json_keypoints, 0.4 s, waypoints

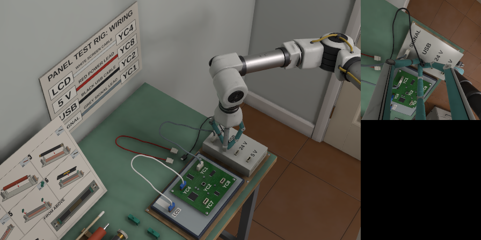R 507 -209 69, 1 -8 -100, -98 18 -3, 9, tips 0 -6 196, -8 12 196, -12 5 201. Base. Camera 171 761 1437, 29 -56 -78, -89 -46 0
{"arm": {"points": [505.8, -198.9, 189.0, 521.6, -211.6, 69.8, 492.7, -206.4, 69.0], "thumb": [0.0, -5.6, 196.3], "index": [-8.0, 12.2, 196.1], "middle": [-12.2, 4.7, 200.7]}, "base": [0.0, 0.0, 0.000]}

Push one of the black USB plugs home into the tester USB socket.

{"arm": {"points": [502.5, -197.2, 184.4, 525.7, -212.4, 65.4, 480.7, -204.3, 64.4], "thumb": [0.0, -19.1, 204.0], "index": [18.9, -10.3, 197.8], "middle": [15.6, -5.3, 189.5]}, "base": [0.2, 0.0, 0.000]}
